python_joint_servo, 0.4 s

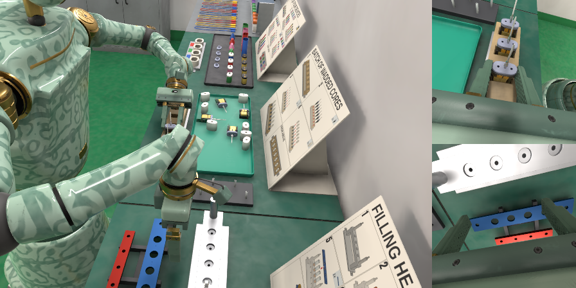R joints 97 64 -78 102 130 -120 79, 508 -355 100, 0 0 -100, 0 -100 0, 110. L joints 65 57 -68 124 -90 50 -57, 419 70 66, 0 -85 -53, -100 0 -1, 35. Torso joints 227. Base. Camera 581 -816 678, -2 80 -60, 100 6 5
right.servo_j([1.693, 1.112, -1.356, 1.786, 2.265, -2.097, 1.383])
right.gripper.move(0.110)
left.servo_j([1.140, 1.000, -1.181, 2.163, -1.568, 0.870, -0.989])
left.gripper.move(0.035)
torso.move(0.227)
base.move(0.000, 0.000, 0.000)

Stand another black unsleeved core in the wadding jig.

left.servo_j([1.131, 0.996, -1.186, 2.155, -1.573, 0.864, -0.996])
left.gripper.move(0.028)
